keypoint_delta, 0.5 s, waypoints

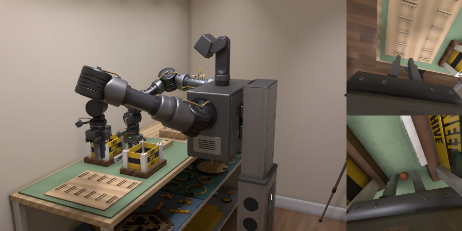R -221 699 1851, 0 100 0, -74 0 67, 37. L -308 536 1416, 0 100 0, 46 0 89, 21. Base. Camera 727, 0 25 97, 100 2 0

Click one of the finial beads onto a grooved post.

R501500499472500525527500476 L500500500 B500500500
